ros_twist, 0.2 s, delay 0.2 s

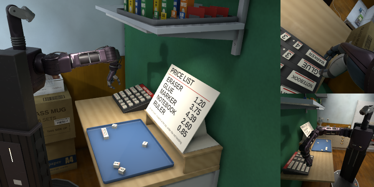R 512 -363 110, 23 -43 -87, -42 77 -49, 35, tips 13 16 105, 20 63 105, 5 63 105, -9 34 51, -18 33 47. Base. Camera -1037 -836 758, 90 17 -40, 19 -98 1

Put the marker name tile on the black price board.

twist: {linear: {x: 0.081, y: -0.039, z: 0.118}, angular: {x: -0.47, y: -0.24, z: -0.21}}
gripper: {position: 0.040}
thumb: {thumb_x: 0.000, thumb_y: 0.000, thumb_z: 0.000}
index: {index_x: 0.000, index_y: 0.000, index_z: 0.000}
middle: {middle_x: 0.000, middle_y: 0.000, middle_z: 0.000}
ring: {ring_x: 0.001, ring_y: 0.001, ring_z: 0.006}
little: {little_x: -0.002, little_y: 0.000, little_z: 0.005}
cmd_vel: {linear: {x: 0.000, y: 0.000}, angular: {z: 0.00}}
